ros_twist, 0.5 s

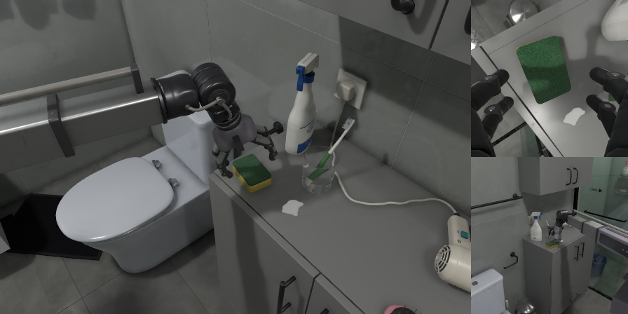R 835 -200 997, 34 -2 -94, 85 -42 31, 91, tips 18 -54 147, 18 54 146, -18 54 147, -18 -54 146. Camera 435 -677 1594, 44 58 -69, 78 -62 -2

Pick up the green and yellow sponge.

twist: {linear: {x: 0.030, y: 0.010, z: -0.023}, angular: {x: -0.05, y: 0.58, z: 0.44}}
gripper: {position: 0.092}
thumb: {thumb_x: 0.000, thumb_y: 0.000, thumb_z: 0.000}
index: {index_x: 0.000, index_y: 0.000, index_z: 0.000}
middle: {middle_x: 0.000, middle_y: 0.000, middle_z: 0.000}
ring: {ring_x: 0.000, ring_y: 0.000, ring_z: 0.000}
